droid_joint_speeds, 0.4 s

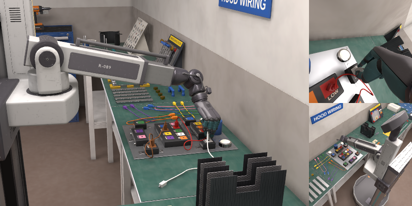R joints -8 76 94 -37 -70 78, 652 -14 57, -8 -2 -100, 50 -87 -2, 0, tips 13 35 122, 16 59 122, 7 33 74, -8 29 67, -17 31 60. Torso joints 698. Base. Camera 225 -1384 678, 14 93 -33, 99 -15 0

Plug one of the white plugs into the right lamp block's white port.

[0.01, -0.02, 0.005, 0.00, 0.02, 0.01, 1.00, 0.003, 0.019, -0.007, 0.004, -0.019, -0.006, 0.000, -0.002, -0.009, 0.001, 0.001, -0.007, 0.000, -0.001, -0.007, 0.000, 0.000, 0.000, 0.000]
